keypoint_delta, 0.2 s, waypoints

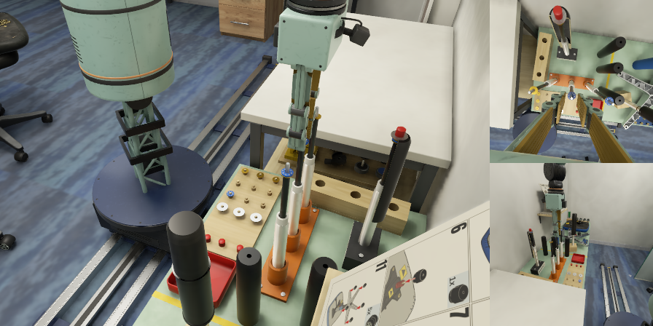R 108 435 597, 0 100 0, -39 0 -92, 32. Base. Camera 799, 0 65 76, 100 0 0

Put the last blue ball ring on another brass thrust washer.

R472506515501500500501499501 B500500500
